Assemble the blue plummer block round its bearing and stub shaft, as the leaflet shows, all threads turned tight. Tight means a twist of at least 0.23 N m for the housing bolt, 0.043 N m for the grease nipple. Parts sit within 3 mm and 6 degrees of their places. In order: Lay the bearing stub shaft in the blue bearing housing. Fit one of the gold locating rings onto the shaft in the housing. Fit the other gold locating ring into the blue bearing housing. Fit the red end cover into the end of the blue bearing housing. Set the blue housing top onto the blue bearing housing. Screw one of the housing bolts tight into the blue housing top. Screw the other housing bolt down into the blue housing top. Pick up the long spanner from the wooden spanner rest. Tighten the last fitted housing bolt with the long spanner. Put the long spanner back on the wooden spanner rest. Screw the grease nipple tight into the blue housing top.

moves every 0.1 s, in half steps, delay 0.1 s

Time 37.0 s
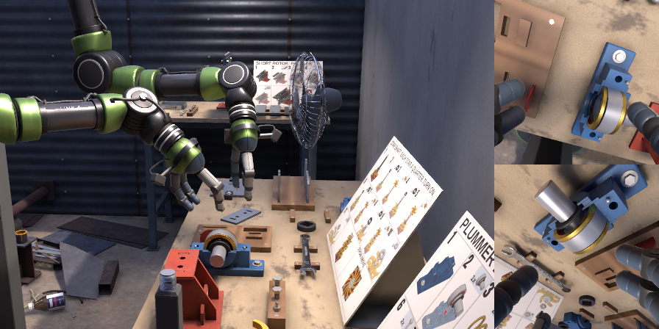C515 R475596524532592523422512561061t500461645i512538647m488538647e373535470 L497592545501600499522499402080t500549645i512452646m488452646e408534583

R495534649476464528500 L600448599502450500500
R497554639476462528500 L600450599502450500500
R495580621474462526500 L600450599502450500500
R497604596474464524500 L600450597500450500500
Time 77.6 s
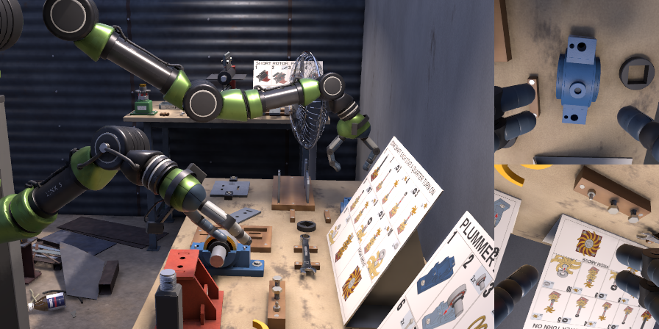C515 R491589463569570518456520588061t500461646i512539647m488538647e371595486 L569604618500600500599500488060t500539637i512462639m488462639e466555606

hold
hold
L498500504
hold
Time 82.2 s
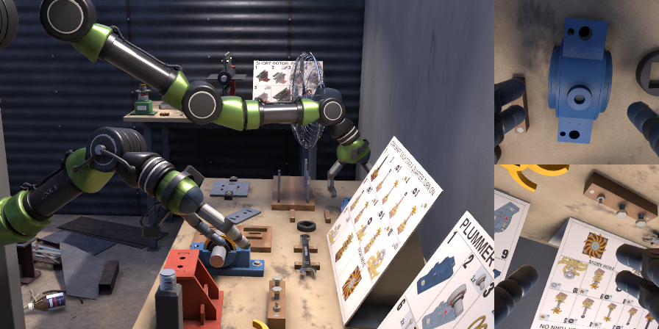C515 R491589461569570518456521588061t500461646i512539647m488538647e370595482 L569620614500600500599500489080t500549646i512452647m488452647e466555602

L498544500
L496540500
L496526500
hold
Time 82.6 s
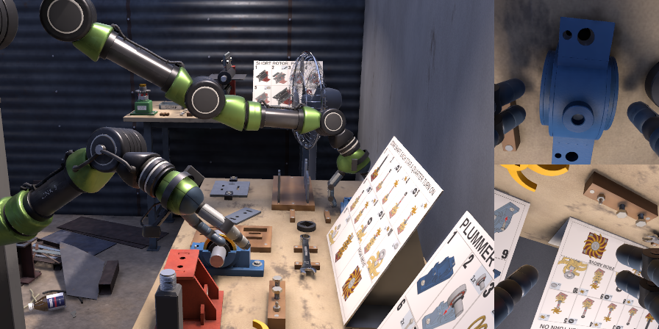C515 R491589461569570518456521588061t500461646i512539647m488538647e370595482 L569627614500600500599500489080t500549646i512452647m488452647e468552602

hold
hold
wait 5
L496496498
hold
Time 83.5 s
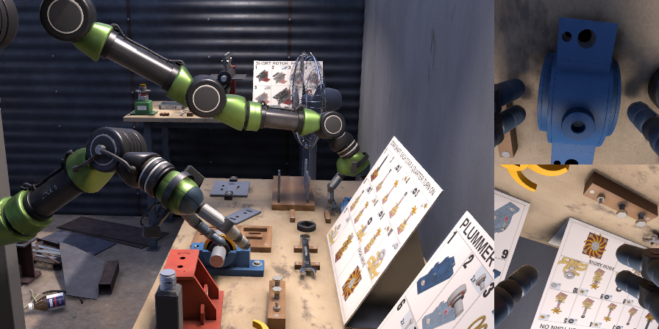C515 R491589461569570518456521588061t500461646i512539647m488538647e370595482 L569629615500600500599500489080t500549646i512452647m488452647e468551603

hold
hold
Lt500496500i500504500m500504500
Lt500495500m500505500
Lt500495500i500505500
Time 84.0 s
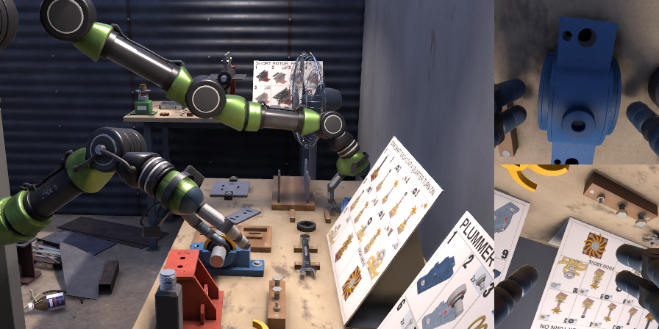C515 R491589461569570518456521588061t500461646i512539647m488538647e370595482 L569629614500600500599500489077t500547646i512454647m488454647e468551602

Lt500495500i500505500m500505500
Lt500495500i500505500m500505500
Lt500495500i500505500m500505500
Lt500495500i500505500m500505500
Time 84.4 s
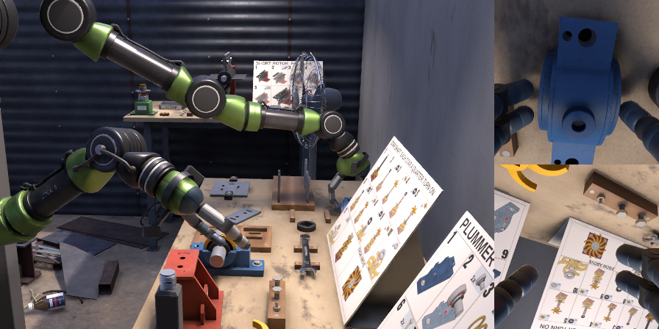C515 R491589461569570518456521588061t500461646i512539647m488538647e370595482 L569629614500600500599500489065t500541646i512459647m488459647e468551602

Lt500495500i500505500m500505500
Lt500495500i500505500m500505500
Lt500501500i500505500m500505500
Lt500501500i500505500m500501500
Lt500487497i500509498m500509498
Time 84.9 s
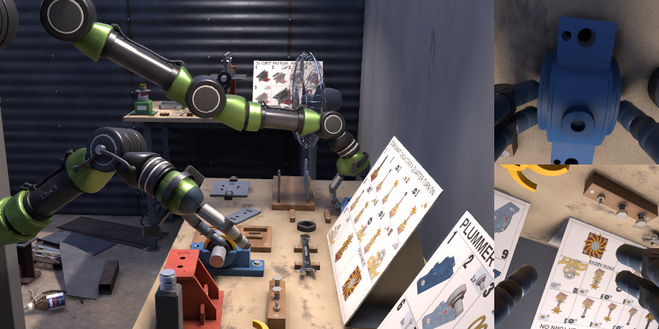C515 R491589461569570518456521588061t500461646i512539647m488538647e370595482 L569629614500600500599500489056t500538646i512465647m488464647e468551602

Lt500472493i500518496m500519496
Lt500463487i500526493m500527493
Lm500526493
L496490500t500465487i500527492m500527492
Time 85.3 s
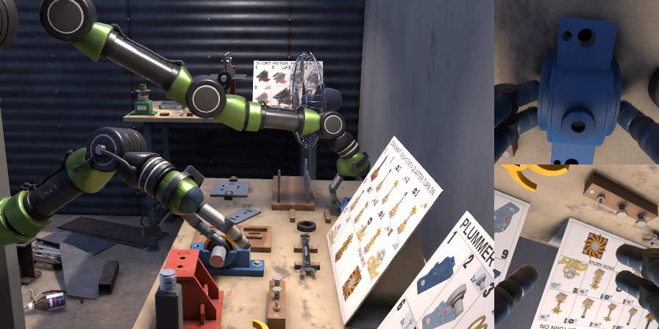C515 R491589461569570518456521588061t500461646i512539647m488538647e370595482 L569629614500600500599500489053t500536645i512466647m488466646e468551602

L496486500
L496478500t500465488
L496474500
L498472500
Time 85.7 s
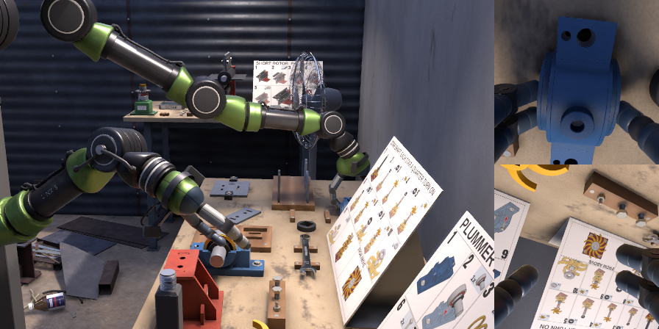C515 R491589461569570518456521588061t500461646i512539647m488538647e370595482 L569629614499600500599501489052t500536645i512466647m488466646e468552602

hold
hold
L498480498
hold
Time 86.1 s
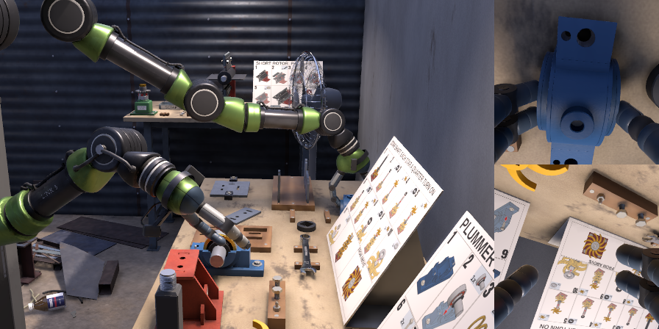C515 R491589461569570518456521588061t500461646i512539647m488538647e370595482 L569627615500600500599500489052t500536645i512466647m488466646e467553602

L498482498
hold
hold
hold
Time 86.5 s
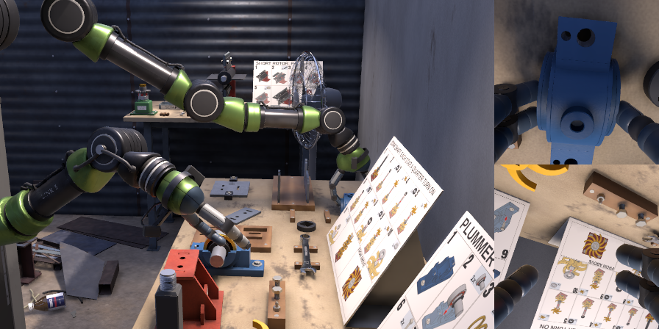C515 R491589461569570518456521588061t500461646i512539647m488538647e370595482 L569626615500600500599500489052t500536645i512466647m488466646e467554602

R496494498 L496484498
R496484498e504486500 L496476498e506478500
R496472498e504474500 L496462498e506464500
R498458498e504458500 L498448498e506448500
R496448498e504450500 L496436498e506440500
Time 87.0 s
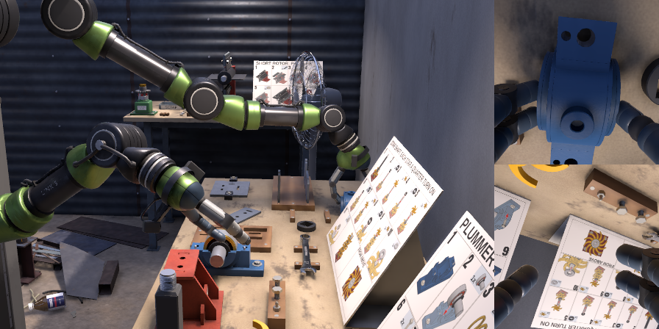C515 R491586461569570518456521588061t500461646i512539647m488538647e370593482 L569623615500600500599500489052t500536645i512466647m488466646e467552602

R496436498e508444497 L496426498e504438500
R496428498e512442497 L496418498e502436500
R498428498e512442497 L496418498e502436500
R498432498e510442497 L496422498e504434500
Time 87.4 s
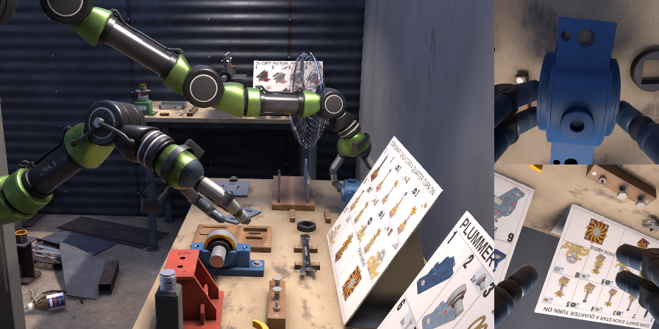C515 R491577461569570518456521588061t500461646i512539647m488538647e370585482 L569614615500600500599500489052t500536645i512466647m488466646e466544602

R496438498e506440500 L496428498e504432500
R496438498e504440500 L496430498e506432500
R496438498e504440500 L496428498e506432500
R496440498e504440500 L496430498e506430500
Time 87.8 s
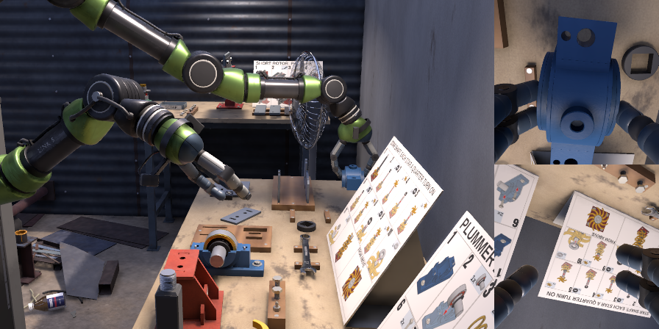C515 R491567461569570518456521588061t500461646i512539647m488538647e371576482 L569604615500600500599500489052t500536645i512466647m488466646e466535602

R496440498e504440500 L496428498e506430500
R496440498e504440500 L496428498e506430500
R496438498e506440500 L496426498e506432500
R496440498e504440500 L496430498e506432500
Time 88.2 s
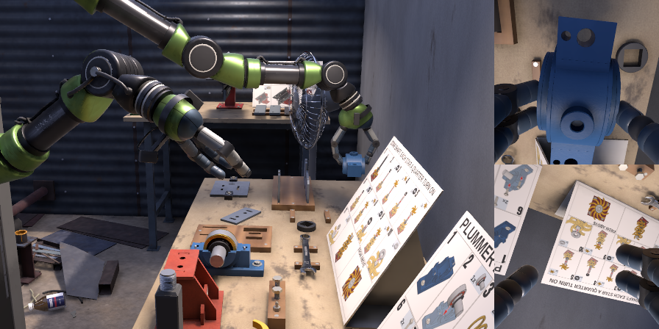C515 R491558461569570518456521588061t500461646i512539647m488538647e371566482 L569595615500600500599500489052t500536645i512466647m488466646e466526602

R496440498e504440500 L496430498e506432500
R496440496e504440500 L496430496e506432500
R496436496e506440500 L496426498e506432500
R496436496e506440500 L496426498e506432500
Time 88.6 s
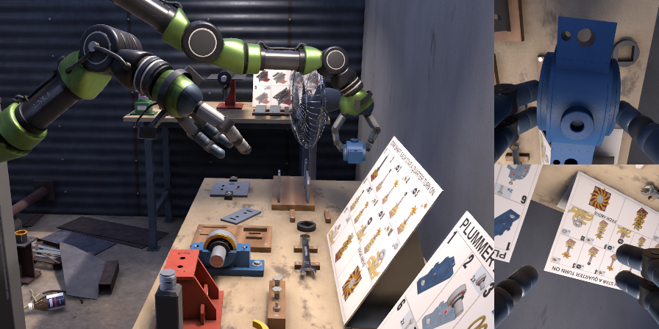C515 R491549461569570518456521588061t500461646i512539647m488538647e371557482 L569585615500600500599500489052t500536645i512466647m488466646e466517602

R496436498e506440498 L496428498e506432500
R496440498e506442498 L496430498e506432500
R496442498e504442498 L496432498e506432500
R496442498e504442500 L496432498e506432500
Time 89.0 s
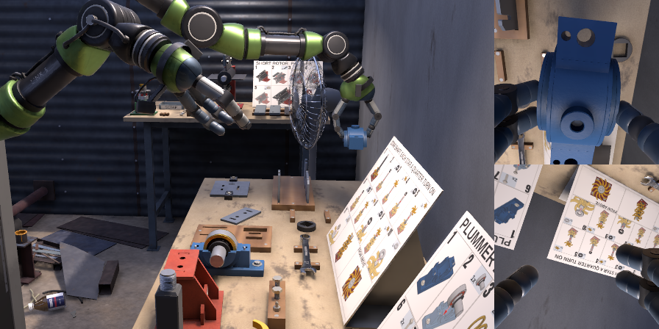C515 R491539461569570518456521588061t500461646i512539647m488538647e371548482 L569576615500600500599500489052t500536645i512466647m488466646e466507602

R496444498e502442500 L496434496e506430500
R496452498e498440500 L496442496e508428501
R496464498e498452500 L496454496e510438501
R496476498 L494468498
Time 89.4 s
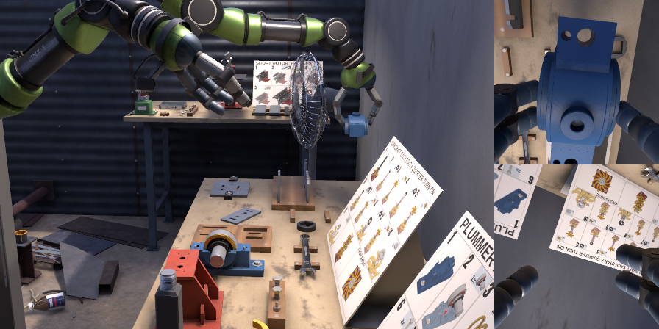C515 R491531461569570518456521588061t500461646i512539647m488538647e370539482 L569568615500600500599500489052t500536645i512466647m488466646e466498602

L494478498
hold
hold
hold
